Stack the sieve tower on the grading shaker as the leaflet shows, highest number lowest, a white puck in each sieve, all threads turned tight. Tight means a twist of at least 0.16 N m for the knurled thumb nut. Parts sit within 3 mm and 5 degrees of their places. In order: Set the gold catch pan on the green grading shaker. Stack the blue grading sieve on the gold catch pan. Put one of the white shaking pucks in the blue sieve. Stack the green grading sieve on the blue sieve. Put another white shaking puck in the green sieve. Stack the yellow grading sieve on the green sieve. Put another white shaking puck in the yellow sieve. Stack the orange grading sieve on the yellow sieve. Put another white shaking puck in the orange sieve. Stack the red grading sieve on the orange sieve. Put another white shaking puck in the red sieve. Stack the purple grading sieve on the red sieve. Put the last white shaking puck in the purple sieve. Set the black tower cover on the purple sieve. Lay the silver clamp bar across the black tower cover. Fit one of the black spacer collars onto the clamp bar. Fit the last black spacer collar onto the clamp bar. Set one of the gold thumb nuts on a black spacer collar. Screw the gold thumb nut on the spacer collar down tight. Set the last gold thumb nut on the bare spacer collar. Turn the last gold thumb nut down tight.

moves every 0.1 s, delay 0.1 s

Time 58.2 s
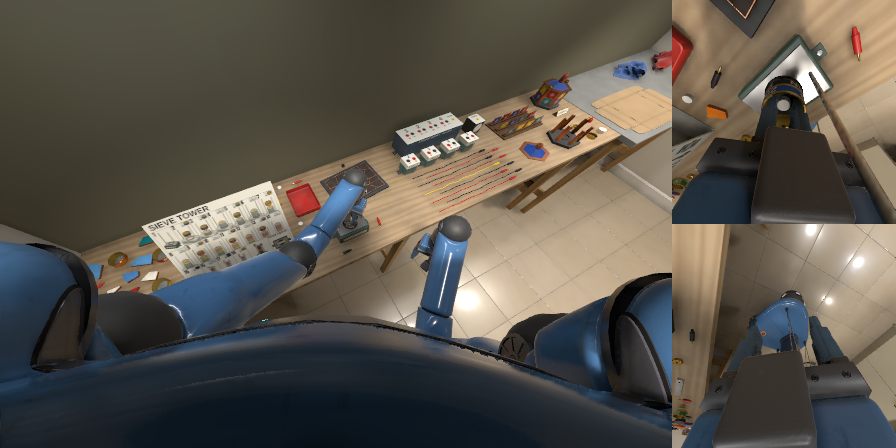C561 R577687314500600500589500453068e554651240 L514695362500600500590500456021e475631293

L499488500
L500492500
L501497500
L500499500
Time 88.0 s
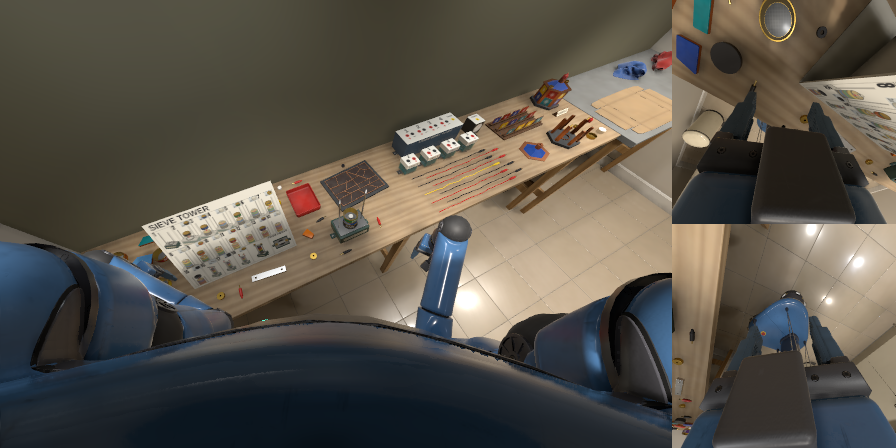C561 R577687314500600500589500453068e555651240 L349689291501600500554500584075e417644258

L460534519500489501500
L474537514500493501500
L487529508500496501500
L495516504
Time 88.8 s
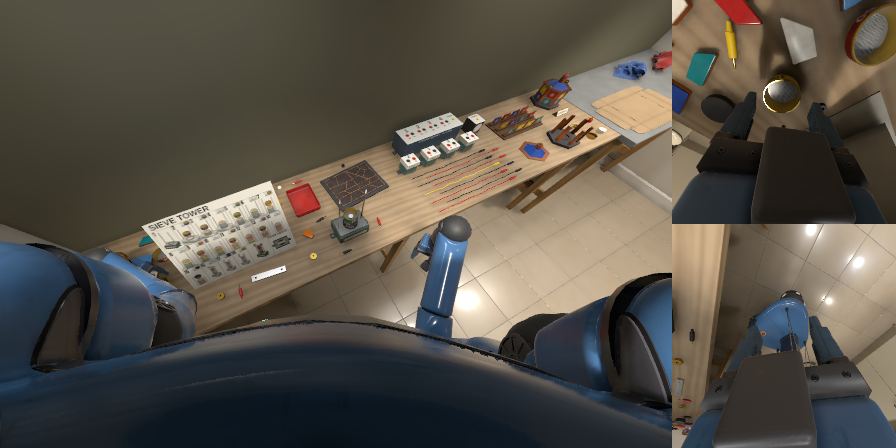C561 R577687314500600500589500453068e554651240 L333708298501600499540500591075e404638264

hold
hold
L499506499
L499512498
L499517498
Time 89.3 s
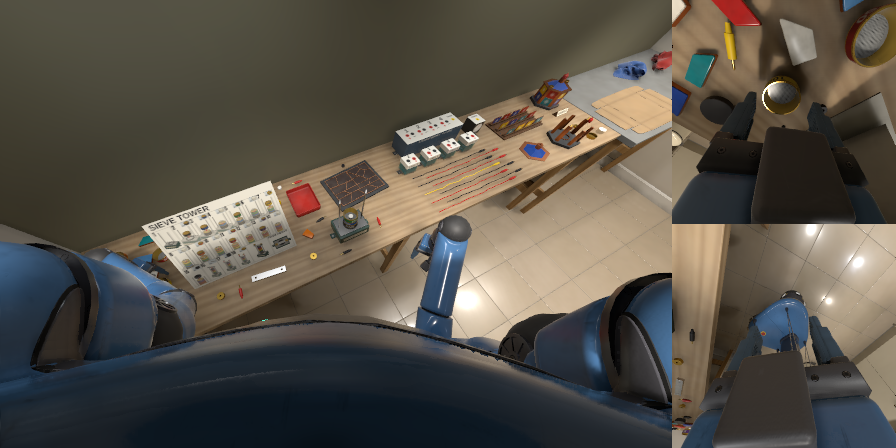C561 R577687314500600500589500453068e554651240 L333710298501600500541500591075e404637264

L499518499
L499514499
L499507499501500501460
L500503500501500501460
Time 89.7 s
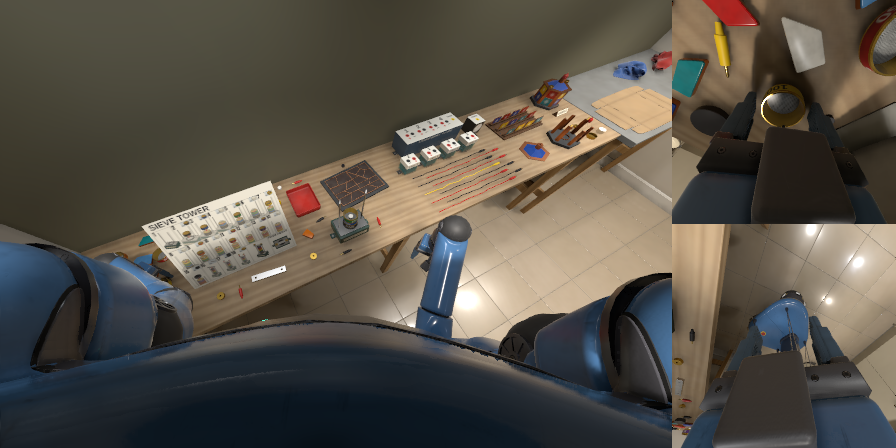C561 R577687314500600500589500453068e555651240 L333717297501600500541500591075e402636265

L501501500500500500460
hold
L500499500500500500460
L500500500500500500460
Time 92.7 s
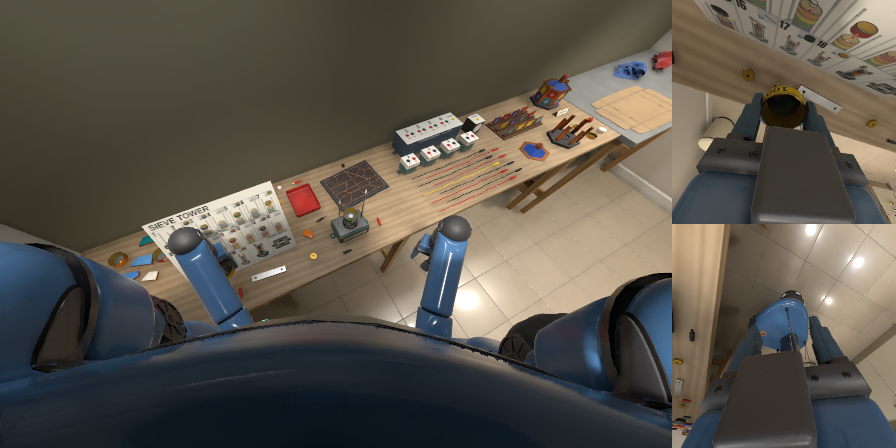C561 R577687314500600500589500453068e555651240 L411686307499600499582501557058e448650240

L560502527501513499500
L560502525501513499500
L561501523500513499500
L562500521500514499500
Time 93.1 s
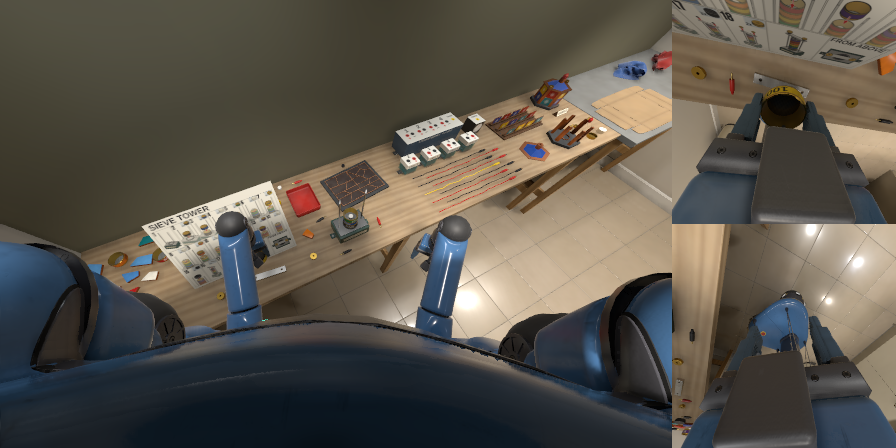C561 R577687314500600500589500453068e555651240 L437687319499600500592501540058e447651244

L563500519500514499500
L564500517500513499500
L564499516501513499500
L564497515501513499500
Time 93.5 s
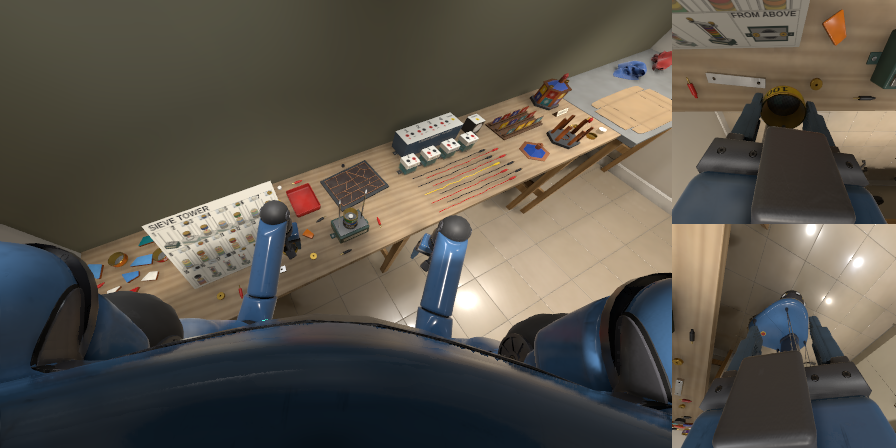C561 R577687314500600500589500453068e555651240 L465687326499600500598501520058e449650253

L564496515500513499500
L564495516500513499500
L564494517500512499500
L563493518500513499500
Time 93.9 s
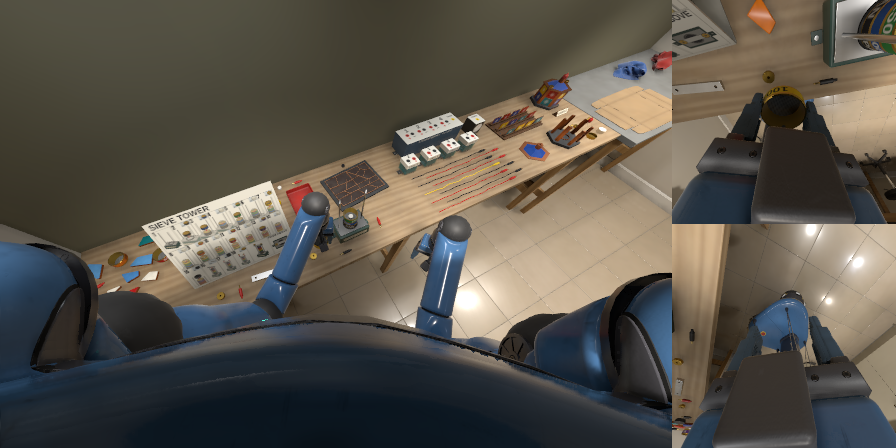C561 R577687314500600500589500453068e555651240 L492685333499600500600501501058e459647267

L560489521500515500500
L556486526500516500500
L542482531500516499500
L524479535500516499500
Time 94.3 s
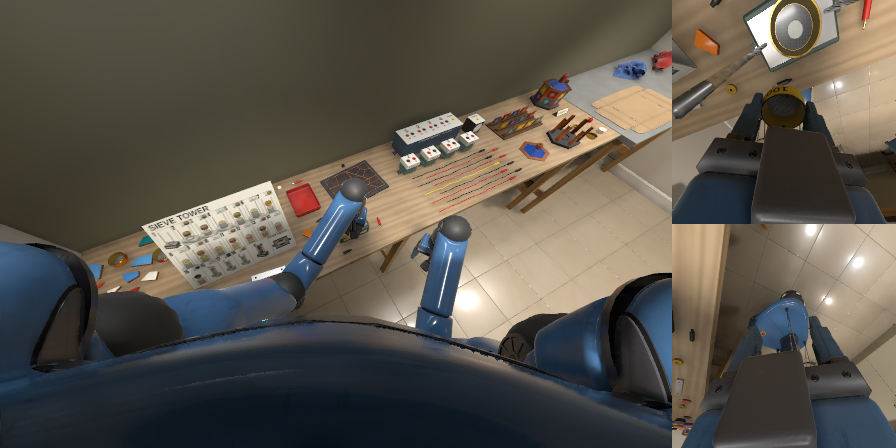C561 R577687314500600500589500453068e554651240 L516680343499600500598501479058e473638282

L503482538500515499500
L488490537501513499500
L484506527501508500500
L488519515500504500500
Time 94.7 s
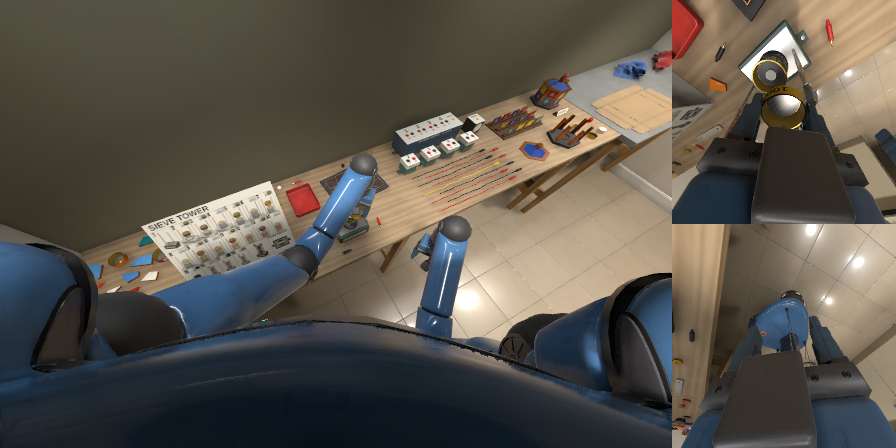C561 R576687314500600500589500453068e554651240 L517674358500600500592500460058e476632291

L494518505500502500500
L499509501
L500505499
L500505499
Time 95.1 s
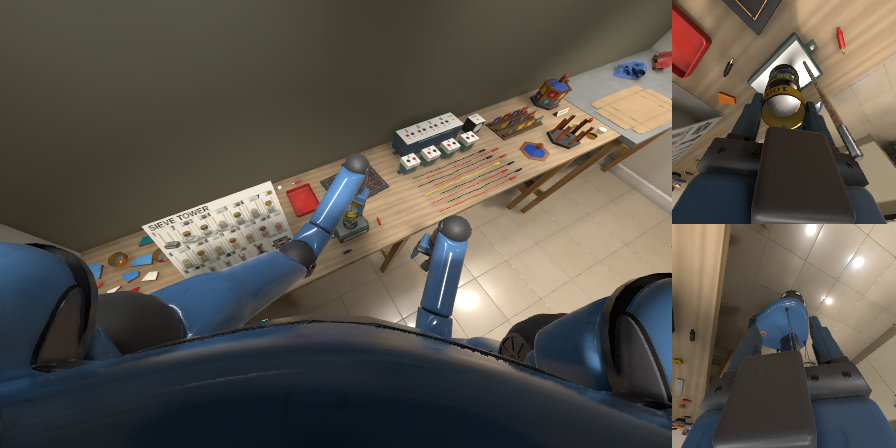C561 R577687314500600500589500453068e555651240 L514681362500600500590500456058e475631293

L500505500
L500504500
L500502500
L500501500
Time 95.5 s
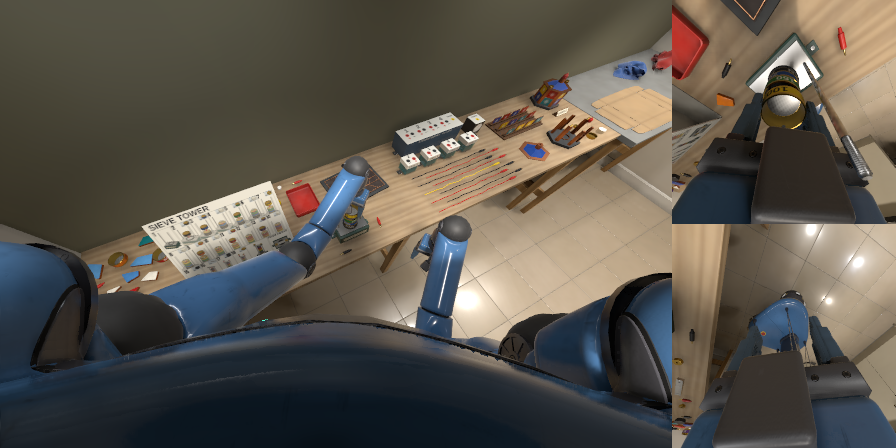C561 R577687314500600500589500453068e555651240 L514683362500600500590500457058e475631293

L500500500
hold
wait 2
L499500500
L499502500
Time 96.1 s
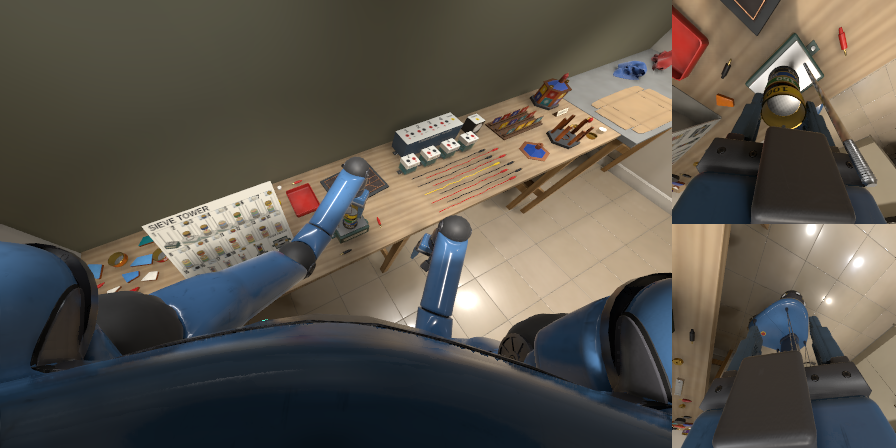C561 R577687314500600500589500453068e555651240 L514683362500600500590500457058e475631293

L500503500
L500503500
L500503500
L500504500
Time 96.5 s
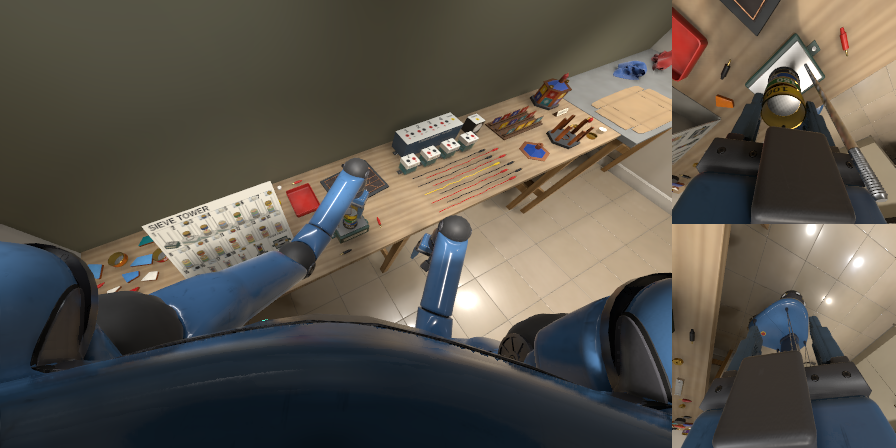C561 R577687314500600500589500453068e554651240 L514685362500600500590500457058e474631293

L500504500
L500503500
hold
hold
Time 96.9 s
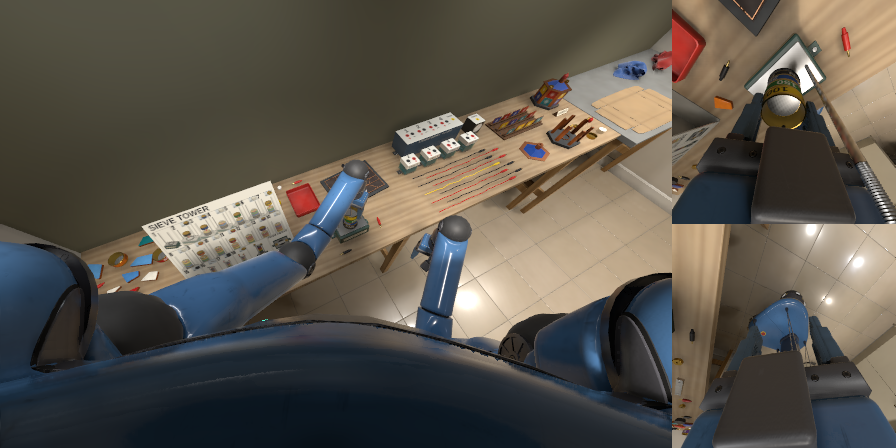C561 R577687314500600500589500453068e555651240 L514687362500600500590500457058e475631293

L500500500500500500511
hold
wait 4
L500499499
L500494499
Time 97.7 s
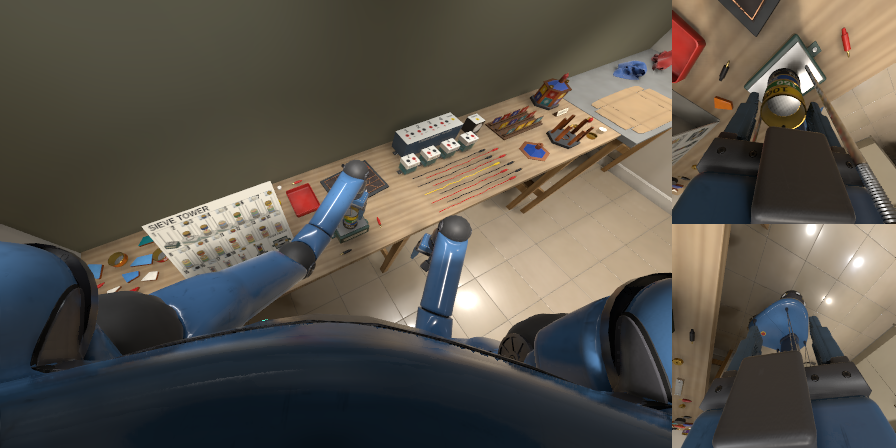C561 R577687314500600500589500453068e554651240 L514687362500600500590500457069e474631293

L499489500
L499482500
L497477501
L489476506500498500500
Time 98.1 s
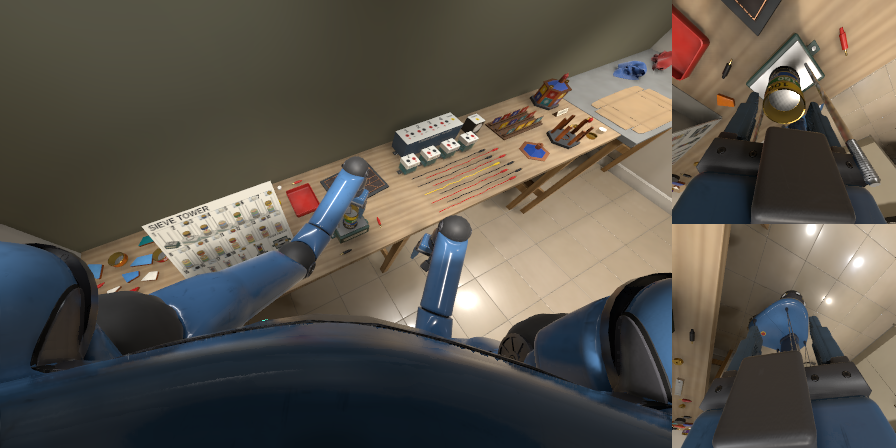C561 R577687314500600500589500453068e555651240 L514682362500600500590500457069e474631293

L480480513500496500466
L472490524500492500500
L466500535500488500500
L461507539500487500500
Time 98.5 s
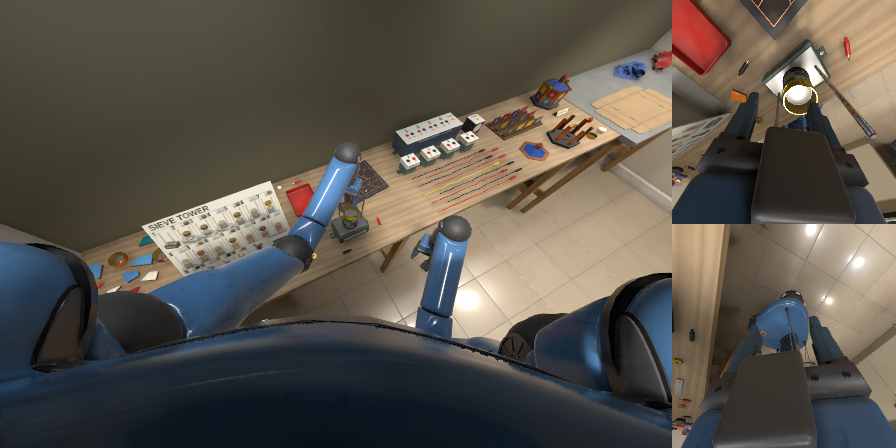C561 R577687314500600500589500453068e554651240 L506674368500600500593500463069e472629297

L460510538500487500500
L464509532501489500500
L470507526501491501500
L479505518501494501500
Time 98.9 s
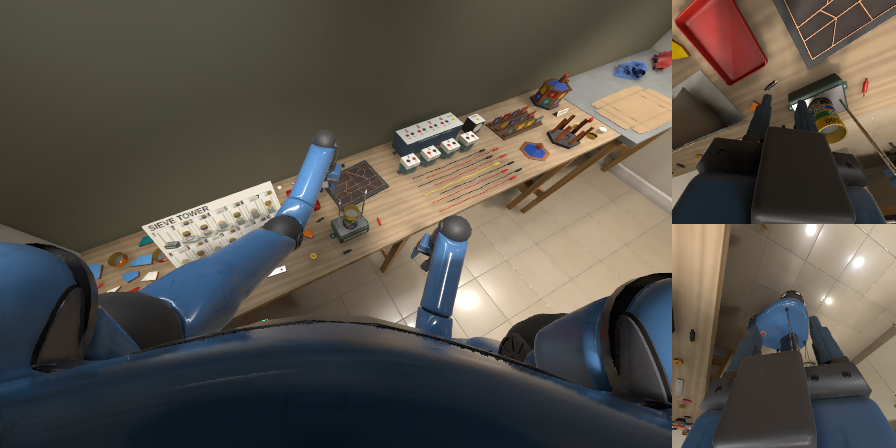C561 R577687314500600500589500453068e555650240 L489678384500600500598499481035e466622307

L488502511501496500500
L494501505
hold
hold
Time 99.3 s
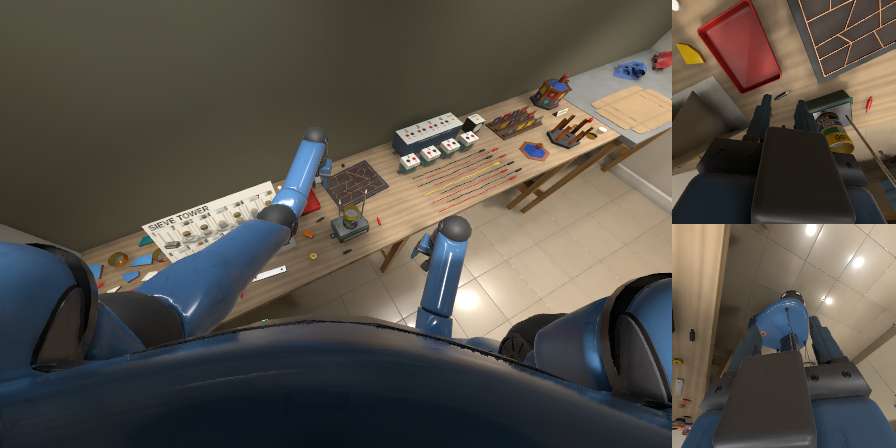C561 R577687314500600500589500453068e555651240 L483679390500600500599500488035e463618312

hold
B501499499
B503498497
B507495494
B511493491
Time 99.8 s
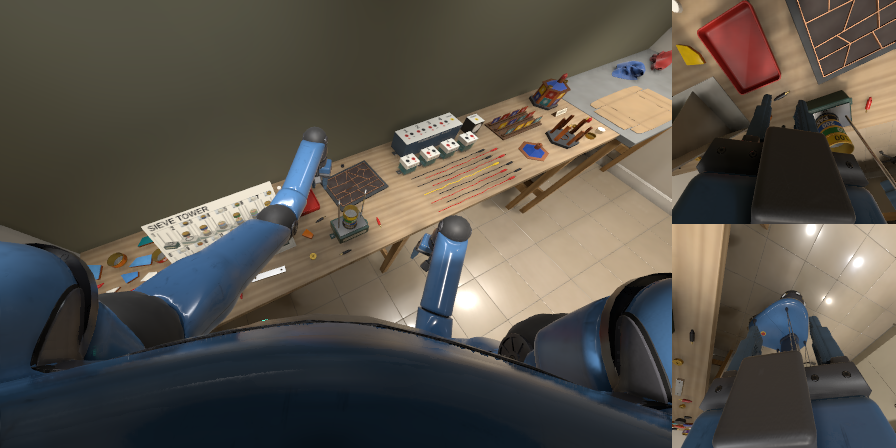C561 R577686314500600500589500453068e555651241 L483679390500600501599500488035e465618313

B514490488
B517488485
B520485483
B523483480
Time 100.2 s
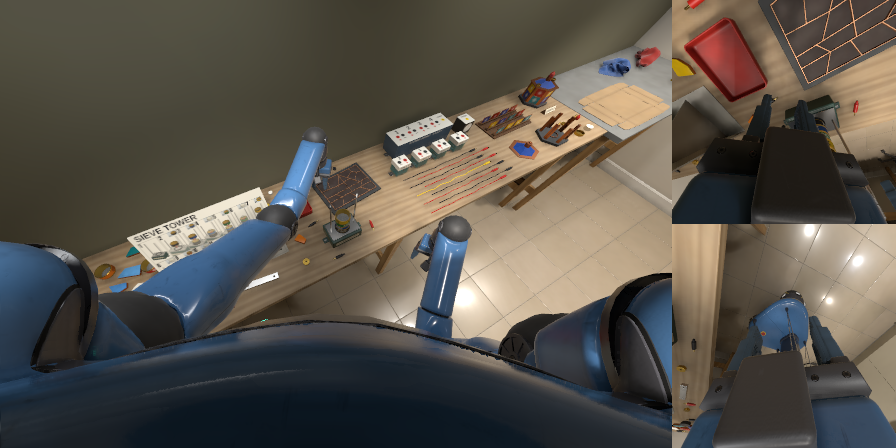C561 R577687314500600500589500453068e556651241 L483679390500600501599500488035e465618313

B526482478
B528480475
B530478474
B532477472
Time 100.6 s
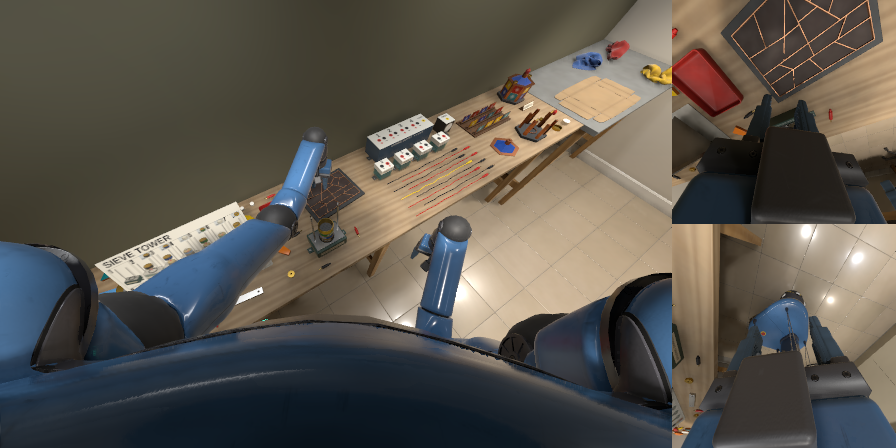C561 R577687314500600500589500453068e557651242 L483679390500600501599500488035e466618314

B533477471
B534476470
B535475470
B535474469
